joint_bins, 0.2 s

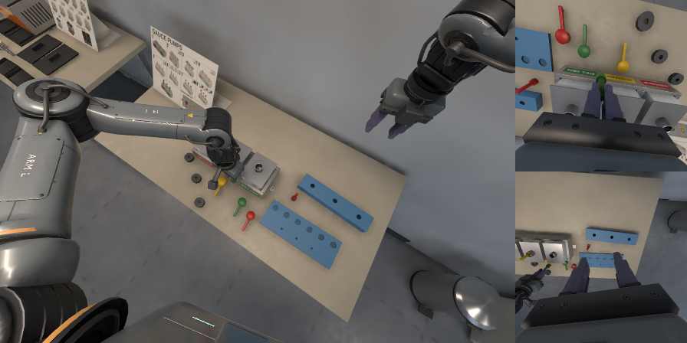R joints 125 20 -125 81 -74 36 -34, 570 -180 459, 1 0 -100, -2 -100 0, 46. L joints 85 40 -108 108 -70 -11 142, 422 192 184, 1 0 -100, 26 96 0, 10. Torso joints 510. Base. Head 19 69. Camera 213 18 868, 34 12 -93, 32 -95 0

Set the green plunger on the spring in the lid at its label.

129 128 127 128 129 129 128 123 152 122 125 134 123 146 121 17 128 128 128 128 128 128
